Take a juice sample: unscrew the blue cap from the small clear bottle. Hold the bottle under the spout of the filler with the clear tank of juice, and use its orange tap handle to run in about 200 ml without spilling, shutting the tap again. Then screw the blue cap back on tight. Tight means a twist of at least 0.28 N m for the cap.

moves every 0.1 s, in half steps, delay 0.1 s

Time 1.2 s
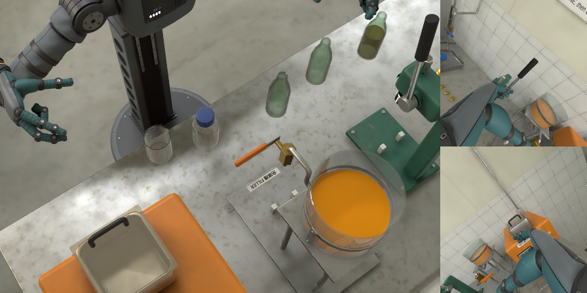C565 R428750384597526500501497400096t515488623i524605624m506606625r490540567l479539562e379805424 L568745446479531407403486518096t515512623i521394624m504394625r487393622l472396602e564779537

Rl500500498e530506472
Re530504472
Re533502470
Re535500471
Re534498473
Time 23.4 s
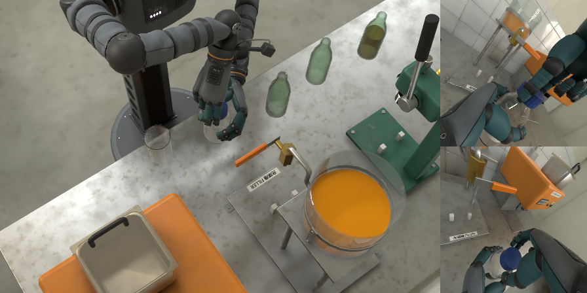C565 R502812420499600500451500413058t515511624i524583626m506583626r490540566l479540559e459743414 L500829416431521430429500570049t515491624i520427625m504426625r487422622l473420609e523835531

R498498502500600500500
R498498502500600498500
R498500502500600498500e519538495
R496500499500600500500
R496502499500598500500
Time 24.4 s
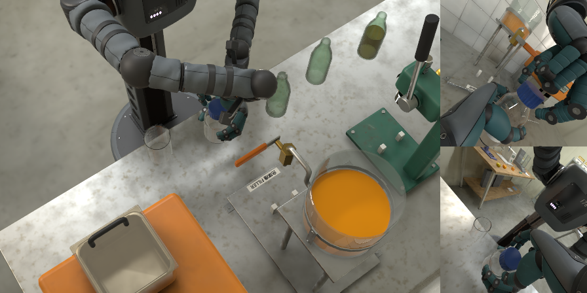C565 R503812420500600500435500576058t515511624i524583626m506583626r490540566l479540559e459753408 L500829416431521430429500570049t515491624i520427625m504426625r487422622l473420609e523835532

R496498501500548500500
R498498502500514500500
hold
hold
Rt500504500i500496500m500495500
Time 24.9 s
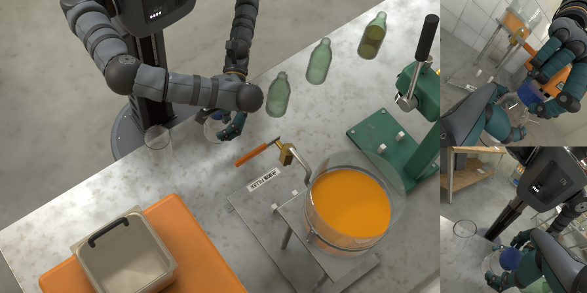C565 R503812420500600500453500588058t515511624i524583626m506583626r490540566l479540559e455753406 L500829416431521430429500570049t515491624i520427625m504426625r487422622l473420609e523835532

R498500502500500500500t500505500i500495500
Rm500494500
Rt500504500i500495500m500494499
Rt500504500i500495500m500494499 Lt499467495i501519495r500506499
Rt500504500i500494500m500494500
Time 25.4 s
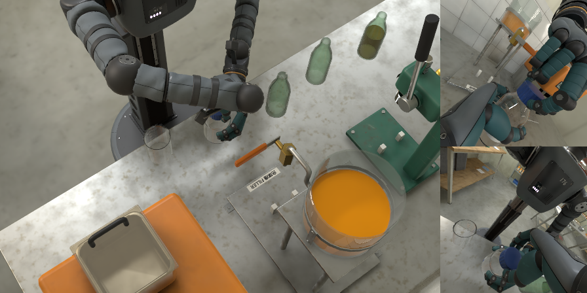C565 R503812420500600500453500588044t515516625i524576626m506575625r490540566l479540559e455753406 L500829416431521430429500570049t515491624i520427625m504426625r487422622l473420609e523835532

Rt500499500i500494500m500498500
Rt500502500i499498500
Rt501516497i499493498m500493497r500500498l500500499
Rt502530493i498488497m499488496r500500497l500500497
R498500502500488500500t503535489i498483495m499484494
R496500501500450500500r500500497
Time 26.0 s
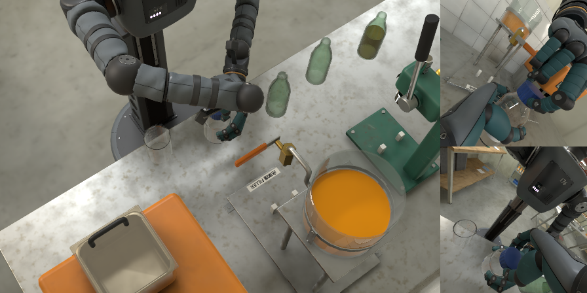C565 R502812420500600500449500586039t516519624i524573625m506573625r490540563l479540557e456753407 L500829416431521430429500570049t515491624i521428625m504426625r487422622l473420609e523835531

R498498502500414500500i498482496m500483495r500500497l501501498
R499498504500400500500t501525494i499486497m500487496l501501498
R497498504500400500500t500524494r500500497l501501498
R498496502498400500500l500500498e524480528
R496498501498400500500m500487496r500501497l500500498
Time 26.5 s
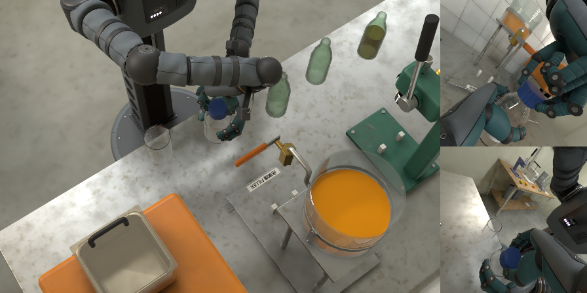C565 R503812420500600500401500514039t516519624i524573625m506573625r490540560l479541554e465752414 L500829416431520430429500570049t515491624i521428625m504426625r487422622l473420609e523835532

R496498501500400500500l500500498e502472514
R498496502500400500500t501529492i498485496m500485495r500501498l500501498e493458517
R498496500500400500500t502532491i498483496m500483495r500501498e484450516
R498496502500400500500t502534489i498482495m500482494
R496496499500400500500r499501499l500501499
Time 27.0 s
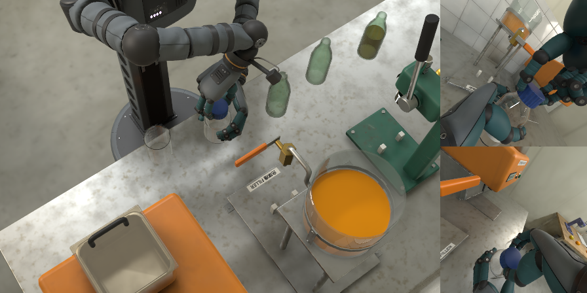C565 R503811420501600500432500427039t515519624i524573625m506573625r490542556l478541552e462741417 L500829416431520430429500570049t515491624i522428625m504426625r487422622l473420609e523835531

R496498499500400502500r499502499e456478483
R498496500500400500500e448490472
R498496502500402500500
R498496502498402500500
R498496502498400500500
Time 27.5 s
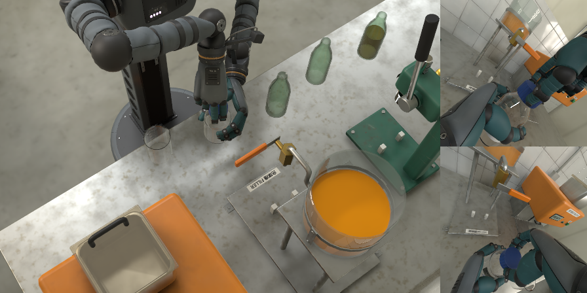C565 R502811420500600500520501402039t515519624i525573625m507573625r490543556l478542551e446739409 L500829416431520430429500570049t515491624i522428625m504426625r487422622l473420609e523835532

R498496500500400500500
R498496500500400498500
R498494502500404498500
R498496502498410500500e425528487
R498500502498418500500
